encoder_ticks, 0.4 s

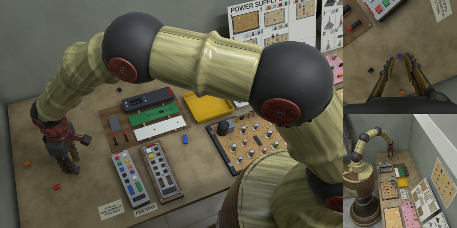R joints 10 43 40 61 1 36 -16, 686 -110 47, 0 1 -100, -10 100 1, 35. Torso joints 273. Base. Camera 290 287 957, 11 -59 -80, -98 -21 2
2159,2534,2505,2736,2056,2460,1868,35,273,0,0,2048

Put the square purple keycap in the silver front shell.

2162,2559,2509,2725,2056,2443,1859,30,273,0,0,2048
